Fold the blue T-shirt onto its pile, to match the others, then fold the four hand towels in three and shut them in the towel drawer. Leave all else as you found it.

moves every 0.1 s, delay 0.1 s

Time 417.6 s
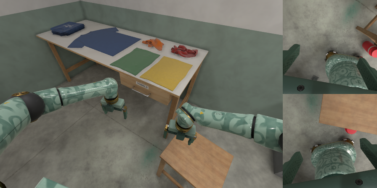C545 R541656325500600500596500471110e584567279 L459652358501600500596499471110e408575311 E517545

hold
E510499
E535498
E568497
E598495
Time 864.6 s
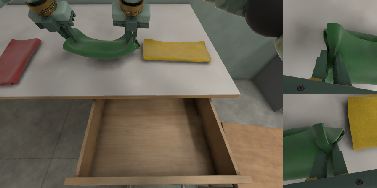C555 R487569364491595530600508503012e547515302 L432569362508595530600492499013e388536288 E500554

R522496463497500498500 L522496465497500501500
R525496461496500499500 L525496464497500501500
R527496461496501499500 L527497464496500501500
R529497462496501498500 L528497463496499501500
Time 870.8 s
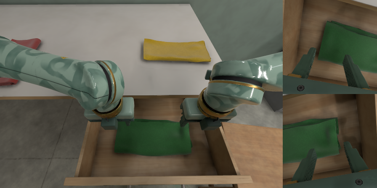C555 R535593292499600509600501501052e604517285 L477594291500600509600499501053e406534298 E500554

R504462503502500501500 L502461503503501499500e500470496
R506475508503500501500 L504474508503500499500e500482498
R508484514503500501500 L505484514503500498500
R510490524504500502500 L508490523504500498500
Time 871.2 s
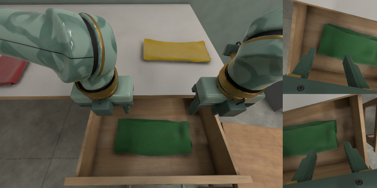C555 R537577294497599513600503502052e609509278 L478578293502599513600498501053e405522297 E500554

R512491533505499502500 L511491532504500498500
R515492542505499502500 L515492541505501498500
R517493547504500502500 L516493547505501498500e512511506
R517495550504500502500 L516494550505500498500e514514507
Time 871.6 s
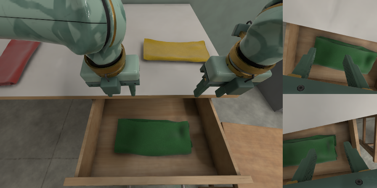C555 R543573310493598520600506503052e614510273 L484573309506598520600494500053e409523299 E500554

R517495551505500502500 L516496551505500498500
R516497549505500502500 L515497550505500498500
R515498546505500502500 L514498547505501498500
R513501542504500502500 L513500544505501497500
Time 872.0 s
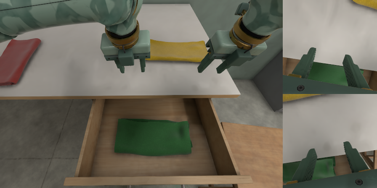C555 R550571329490597524600509503052e614512274 L490572328508597524600492499053e414527301 E500554

R511503539504501502500 L512504541504500497500
R510506538503501502500 L512507540503500498500
R511509537502501503500 L512509540503501498500
R510512537503501503500 L512511540504501498500
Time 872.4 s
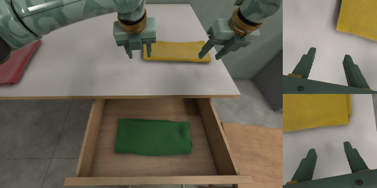C555 R555573346488595529599512503052e611515278 L495573346511595528599489498053e423532303 E500554

R509513537503502503500 L512512541504501498500
R509512537 L511513540503501498500
R509512535502501502500 L511513539503500497500
R507510529503501502500 L509511532503500498500
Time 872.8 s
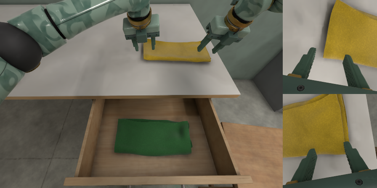C555 R560578362485594531599516502052e606520284 L500578364514594531599486496053e434538304 E500554

R505507521 L507506522
R502502510 L503502511502500499500
R500500503501500501500 L501500504
R499499500
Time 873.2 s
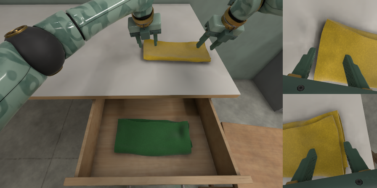C555 R563581372483593533598517501052e602524288 L503581374516593533599484496053e444539304 E500554

hold
hold
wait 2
R499499500
hold
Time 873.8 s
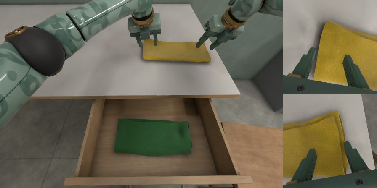C555 R563581372482593534598518501052e603524288 L503582374517593534599484496053e444539304 E500554

hold
hold
R501502500 L500503500
R502506502 L500507501
R502510502 L500511502
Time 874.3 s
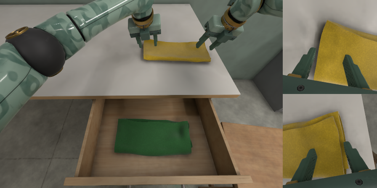C555 R563582373482592534598518501052e602524289 L503583375517593534599484496053e444539304 E500554

R502512502 L500513502
R501511501 L500512501
R500508500 L500509500
R500504499 L500504499
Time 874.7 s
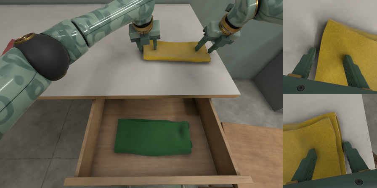C555 R563587373482593534598518501052e602527289 L504588375517593534599484496053e445542303 E500554

L500501499
hold
hold
R500501499500500500493 L500501500500500501493
hold
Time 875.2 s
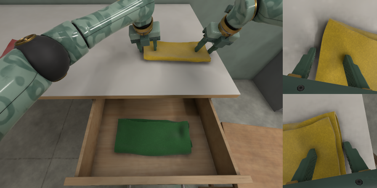C555 R563587374482592534598518502052e602527290 L504588375517593534599484496053e445543303 E500554

R500500500499500500493 L500501500500500500493
hold
R500500500500500500493 L498501500500500500493
hold
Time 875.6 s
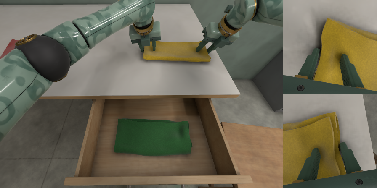C555 R563587374482593533598518501039e602527290 L504589375517592534599483496041e446543303 E500554

R502501499500501499493 L498501500500500501493
hold
R502501500500500499493 L498501500500500501493
hold
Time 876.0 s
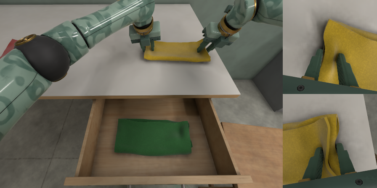C555 R563587373482593534598518501026e602527290 L504588375517592534598483496028e446543303 E500554

R503501500500500499493 L498502500500500501493
hold
R504502500500501499493 L497503501500500501493
hold
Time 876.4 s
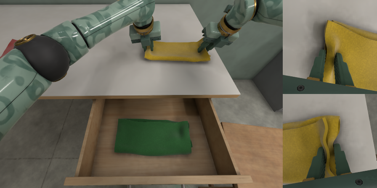C555 R563587374482592534598519502017e602527290 L504588375518592534598483495018e445543303 E500554

R505502500500500499494 L496503501500500502494
hold
R505502500 L496503501500499502494
hold
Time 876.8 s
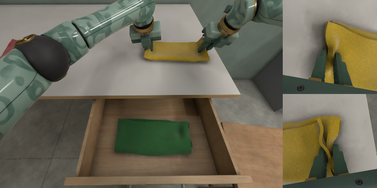C555 R562587374481592534598520502013e602528290 L505588375518592534598483495015e445543303 E500554

R505502500500501498495
hold
hold
hold
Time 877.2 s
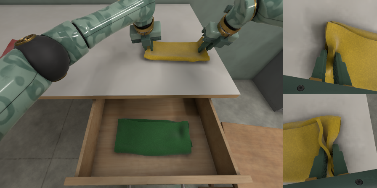C555 R562587374481592534598520502012e602528290 L505588375518592535598483495014e445543304 E500554

R501495499499501497500 L500495500499499503500
R496486497499502495500 L503486497499499504500
R493473491499501494500 L502473490499499504500
R491463484499501495490 L499462481499498504500
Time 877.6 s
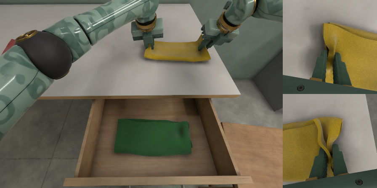C555 R561583372485593533599516500011e601525289 L505584374514593534599486496013e447541303 E500554

R491462477499501496500 L495461474499498504490
R493468471498501496500e506475488 L492467470498499504495
R492480468497500496500e506478488 L490479468496499503500
R489490466496500497500e506486490 L488489465496499502500
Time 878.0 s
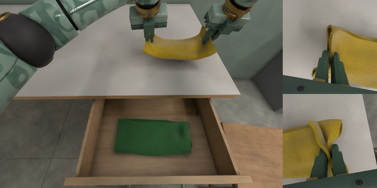C555 R557569362491594532599510499010e603515286 L503570363509594532600492498007e442534304 E500554

R487495463495500498500 L487495462496499502500
R486495461495500498500 L486496459495499502500
R485496458496499498500 L484496456495499502500
R483497457496499498500 L482497455495499502500
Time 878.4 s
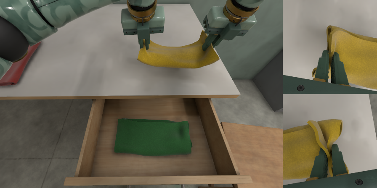C555 R552567347493596527600507499010e606510282 L498568347506596527600494500007e430530304 E500554

R483498456495500498500 L483497455494499501500
R484498456495500498500 L483498455494499501500
R485499457495499498500 L484499455495499502500
R485499456495499498500 L484499455495499502500
